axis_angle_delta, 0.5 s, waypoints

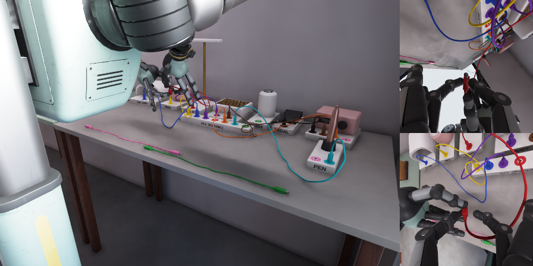R 472 67 970, 31 46 -83, 12 -88 -45, 26, tips 0 -23 145, 23 102 129, 0 21 147, -23 102 129. L 483 93 952, 1 -88 -47, 77 -29 57, 7, tips 0 13 144, 23 -86 142, 0 -12 146, -23 -84 143. Base. Camera -255 -529 1180, 77 50 -39, 54 -84 -1

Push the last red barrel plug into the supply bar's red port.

right position: 0.1 0.4 -0.7; rotation: 0.00 -0.94 0.33 0.2; gripper: 0.8; thumb: 0.0 0.9 0.0; index: 0.0 0.0 0.0; middle: 0.0 -1.0 0.0; ring: 0.0 -0.1 0.1
left position: 0.0 0.0 0.0; gripper: 0.0; thumb: 0.0 -0.7 -0.3; index: 0.0 0.0 0.0; middle: 0.0 1.1 -0.4; ring: 0.0 -0.4 -0.3
base: 0.0 0.0 0.0
